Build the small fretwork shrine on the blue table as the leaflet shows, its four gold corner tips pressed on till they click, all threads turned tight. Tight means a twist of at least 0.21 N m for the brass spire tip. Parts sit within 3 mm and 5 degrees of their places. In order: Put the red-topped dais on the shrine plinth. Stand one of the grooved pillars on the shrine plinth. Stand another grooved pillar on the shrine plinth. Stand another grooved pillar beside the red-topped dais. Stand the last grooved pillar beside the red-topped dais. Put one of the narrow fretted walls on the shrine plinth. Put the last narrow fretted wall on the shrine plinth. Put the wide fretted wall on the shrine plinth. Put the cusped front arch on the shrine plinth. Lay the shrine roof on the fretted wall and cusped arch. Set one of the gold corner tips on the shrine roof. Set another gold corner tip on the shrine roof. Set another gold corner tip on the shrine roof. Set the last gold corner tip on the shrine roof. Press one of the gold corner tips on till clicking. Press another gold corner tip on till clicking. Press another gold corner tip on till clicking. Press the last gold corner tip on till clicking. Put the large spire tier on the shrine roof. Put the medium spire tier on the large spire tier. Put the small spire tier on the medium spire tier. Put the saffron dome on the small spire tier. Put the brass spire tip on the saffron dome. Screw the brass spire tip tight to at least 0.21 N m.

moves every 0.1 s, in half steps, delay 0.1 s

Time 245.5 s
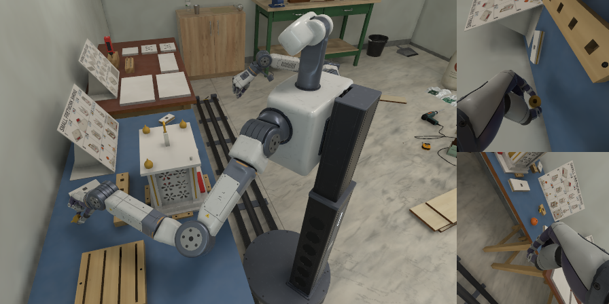C539 R511680587482594530414500448000t514541624i517553626m507544568r490541560l479541555e619649587 L368706412443577472546502411013t515472624i515434625m507455562r490458556l478458551e475674367

L618520491496504515500
L615520490496504515500
L618520491496506515500
L618518491495506513500
L615522490495504513500
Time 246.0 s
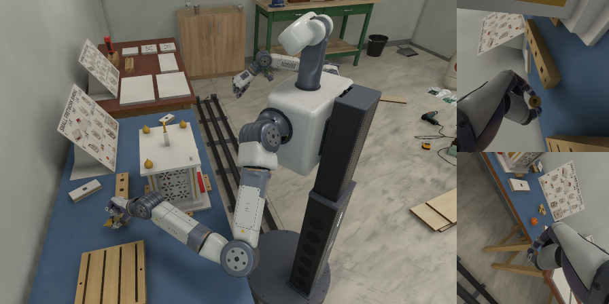C539 R511680586482594530414500448000t514541624i517553626m507544568r490541560l479541555e619649587 L398710410431567473541505409013t515472624i515434625m507455562r490458556l478458551e505684359

L599528495496504512500
L568538504
L535536508500502503500
L512524506
hold
